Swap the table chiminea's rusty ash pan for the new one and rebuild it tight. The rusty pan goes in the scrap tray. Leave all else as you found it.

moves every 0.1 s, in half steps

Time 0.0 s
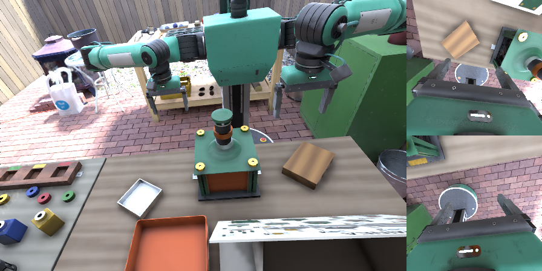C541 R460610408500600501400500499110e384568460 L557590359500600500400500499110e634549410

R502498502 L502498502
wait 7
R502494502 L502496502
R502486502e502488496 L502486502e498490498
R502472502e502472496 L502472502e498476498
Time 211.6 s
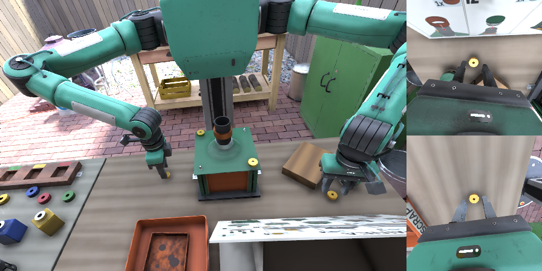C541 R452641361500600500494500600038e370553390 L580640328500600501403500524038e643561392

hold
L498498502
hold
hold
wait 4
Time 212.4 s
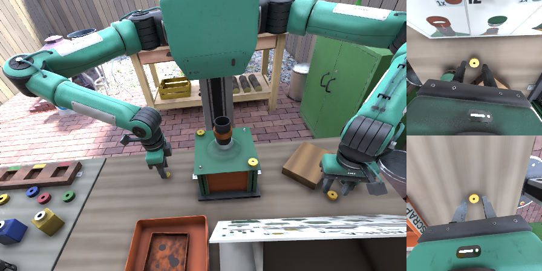C541 R452641361500600500494500600038e370553390 L580640328500600501403500524038e643561392

R500512502 L500510502
R500524500 L500524504
R500526500e510508490 L500528504
R500522500 L500522502
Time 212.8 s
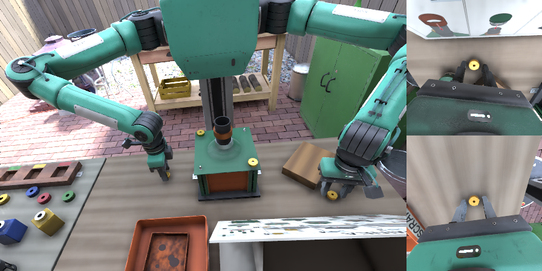C541 R453645360500600500494500600038e371555389 L580645328500600501403500524038e643563392

R500512502 L500510502
hold
hold
hold
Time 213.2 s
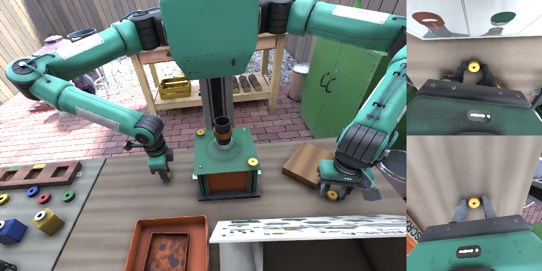C541 R453647360500600500494500600038e372555389 L580646328500600501403500524038e643563392

R500498502500500500462 L500500502498500500462
hold
hold
hold
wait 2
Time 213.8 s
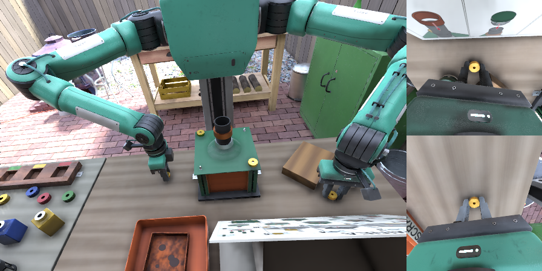C541 R453647360500600500494500600024e372555389 L580646328500600500403500524024e643563392

R500486502 L500486502500496500500
R500472502500498500500 L500470502500494500500
R506452498500490500500 L492452508500488500500
R514438492500482500500 L479442517500480500500
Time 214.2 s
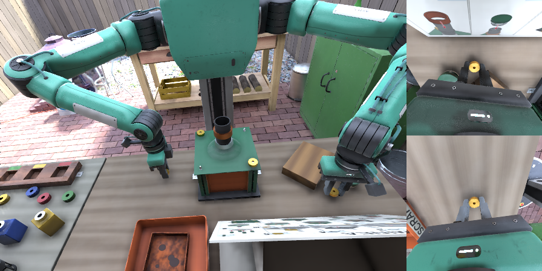C541 R453641360500600500491500600024e371553389 L579641329500600500402500519024e644561393

R528428485500474500500 L463440531500474500500e498476494
R541422477500468500500 L449442545500468500500
R547420471500466500500 L438444554500466500500
R549422469500464500500e541456465 L432446560502466500500
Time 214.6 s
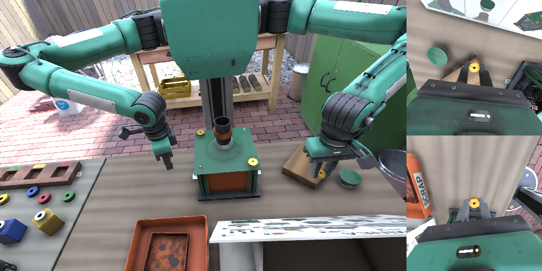C541 R461625355500600500469500595024e376545384 L569628337500600499400500496024e643557392

R551426469500464500500 L430448560502464500500
R555428468498464500500 L428448560500464500500
R561438466498464500500 L428450560500464500500
R565448462500466500500 L428448560500464500500
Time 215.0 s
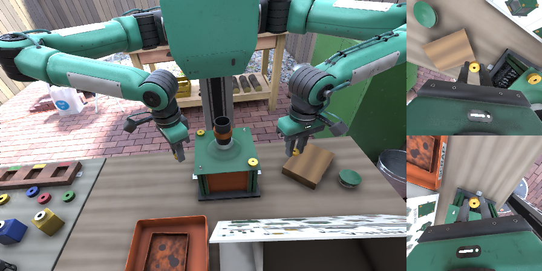C541 R474610348500600500444500583024e387537376 L553617350500600500405500469024e639554386

R563464462500470500500 L430450562500464500500e459482463
R557476466500474498500 L428452562502464500500e457480461
R541484475500480498500 L426458564502464500500e445484456
R524490485498486500500 L426468562500466500500e441486454
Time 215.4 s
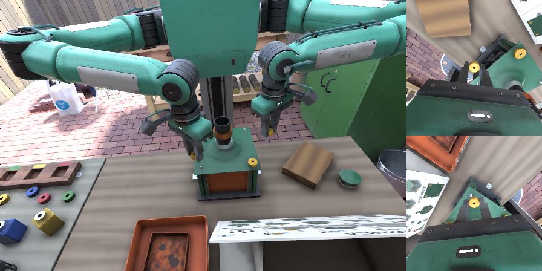C541 R486604340500600501428500570024e399535370 L537607363500600500417500444024e629550378

R512496494 L432476556500470500500e443492460
L445480546500474502500e449494468
L461488537500480502500e461496479
L475494525500488500500
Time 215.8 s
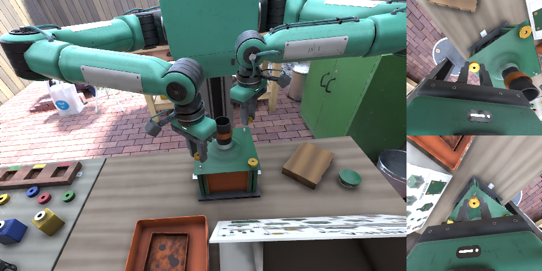C541 R488604339500600500426500568024e401534369 L526603372500600500428500430024e618548370

L488496514
L496498504
hold
hold
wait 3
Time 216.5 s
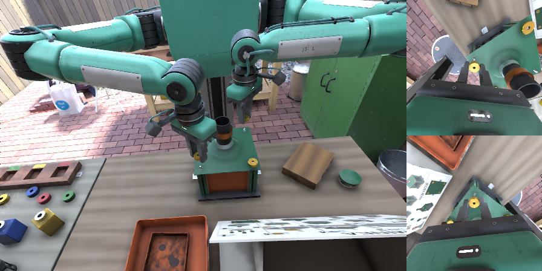C541 R488604339500600500426500568024e401534369 L524603374500600500431500428024e616548369

R498512502 L500512504
R498528502 L500528504
R498536502 L500536502
R498534502 L500534502
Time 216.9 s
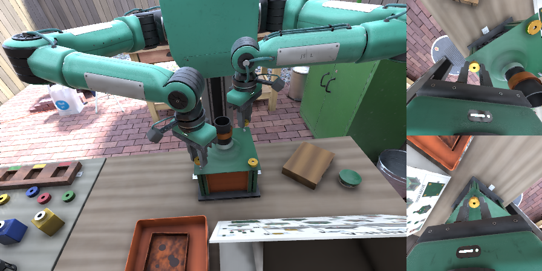C541 R487609339500600500426500568024e401537369 L523608375500600500431500428024e616551369

R500528502 L500530504
R500520502 L500520504
R500510502 L500510502
hold
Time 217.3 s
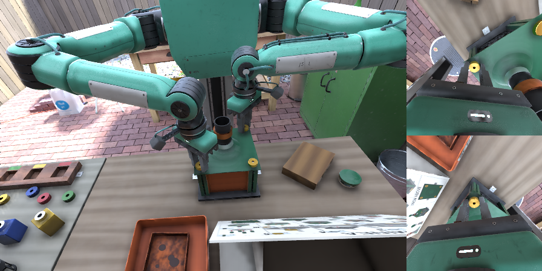C541 R487613339500600500426500568024e401540368 L523613375500600500431500428024e616554369

hold
R500504502500516500500 L500504502500514500500
R500504502500536500500e500500500 L500504502500534500500
R500504502500564500500 L500504502500566500500e502496500
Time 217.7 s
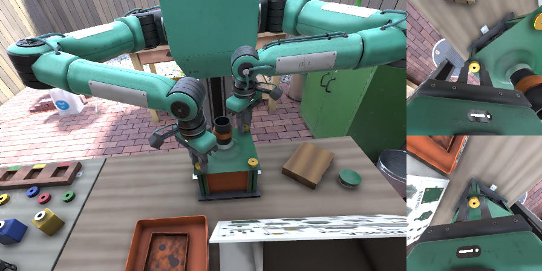C541 R487613339500600500436500577024e401539368 L523613375500600500423500437024e616554369

R500504502500588500500 L500504502500594502500
R500504502500600498500 L500504502500606502500
R500504502500604498500 L500504502500610500500
R500504502500604500500e504498500 L498504502500610500500e498492500
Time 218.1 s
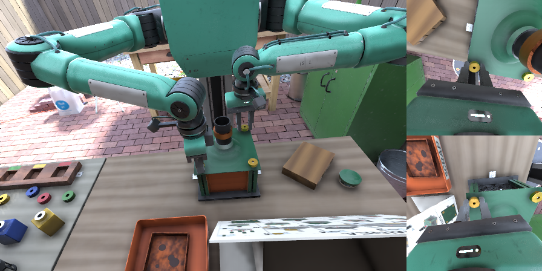C541 R487614339500600500501500600024e401538368 L524613375500600500400500506024e616552369

R498504502500604500500 L498504502502610500500
R500504502500602500500 L498504502502608500500
R500504502500604500500 L498504502500608500500
R500504502500604498500e502492500 L498504502500608502500e498494500
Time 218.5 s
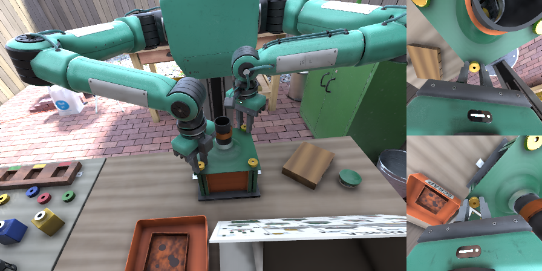C541 R487614339500600500571500570024e401538368 L524613375500600500437500577024e616551369

R500504502500604498500 L498504502502608502500
R500504504500604500500 L498504504500610500500
R500504504500604500500 L498504504500610500500
R500504504500604498500 L496504504502610500500e498498496
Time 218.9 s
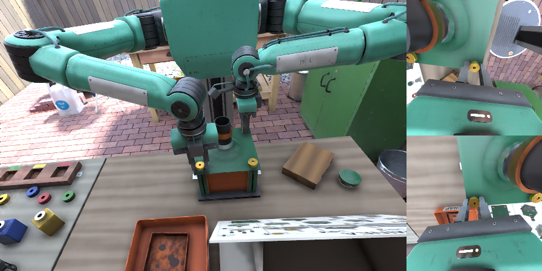C541 R487614339500600500600500500024e402536368 L524613374500600500513500599024e616549369

R500504504500604498500 L496504504502608500500
R500504504500602498500 L498504504502608502500
R500504502500604498500e506494498 L498504504502610502500e500494500
R500504502500604498500 L498504504502610500500
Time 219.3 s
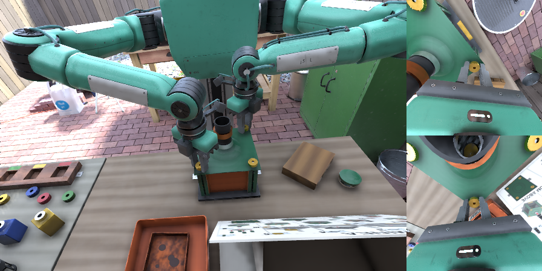C541 R487614339499600500571500430024e402534368 L524613374500600500581500558024e616548369

R500504502500604498500 L498504506500608500500
R500504502500604498500 L498504506502608500500
R500504502500596498500 L498504506502608500500
R500504502500560498500e506494498 L498504506502608500500e498494502
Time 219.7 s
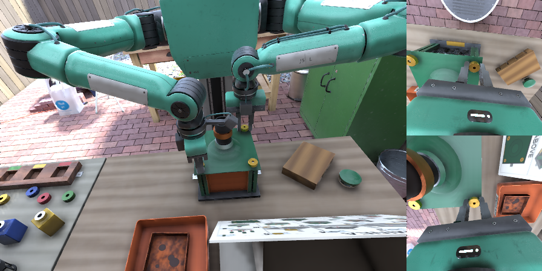C541 R487614339499600500503500400024e403533368 L524613374500600499598500481024e615547369

L498504506502610500500
L500504506502610500500
L500504506502610500500
L500504504502608500500e500498500
